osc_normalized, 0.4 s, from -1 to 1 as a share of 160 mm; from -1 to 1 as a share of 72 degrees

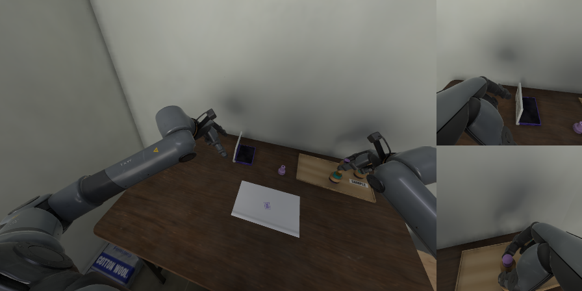R 657 -225 109, 22 53 -82, 84 -54 -12, 8, tips 16 29 123, 25 62 124, 6 45 63, -14 43 57. L 567 177 154, 19 -58 -79, -91 -40 8, 65, tips 17 9 123, 29 -101 125, 6 -44 75, -13 -40 67. Base. Head 21 41. Camera 129 29 553, 70 26 -66, 35 -94 0

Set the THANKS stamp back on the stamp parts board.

[0.063, -0.072, -0.131, 0.000, 0.000, 0.000, 1.00, 0.000, 0.000, 0.000, 0.000, 0.000, 0.000, 0.000, 0.000, 0.000, 0.000, 0.000, 0.000, 0.000, 0.000, 0.000, 0.000, 0.000, 0.000, -0.37, 0.000, 0.000, 0.000, 0.000, 0.000, 0.000, 0.000, 0.000, 0.000, 0.000, 0.000, 0.000, 0.000, 0.000, 0.000, 0.000, 0.000]
